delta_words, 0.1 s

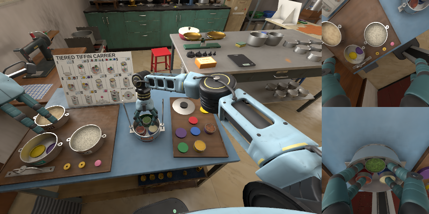R -73 525 369, 2 94 -33, 100 0 7, 50, tips 19 -33 131, 19 33 131, -19 30 130, -19 -30 130. L -379 288 224, 0 100 0, 88 0 -47, 112, tips 19 86 119, 19 -87 118, -19 -85 119, -19 86 119. Base. Head -15 48. Camera 582, 0 75 67, 100 0 0

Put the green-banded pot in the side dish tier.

R up 41 close 1t500499500i500499500m500505501r500494501 L away 1 tipaway 0t500501499i500500500m500499499r500501499 B500500500
